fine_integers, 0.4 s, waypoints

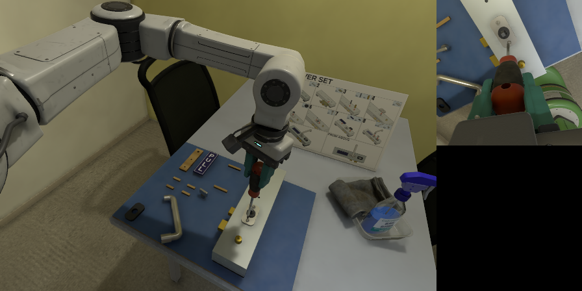R 525 -396 1017, 0 0 -100, -75 -66 0, 32. Base. Camera 165 -265 1415, 76 -8 -65, -5 -100 6
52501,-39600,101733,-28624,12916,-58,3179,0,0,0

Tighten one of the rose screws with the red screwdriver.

52357,-39949,101443,-31418,-120,-11,2235,-2,0,-1
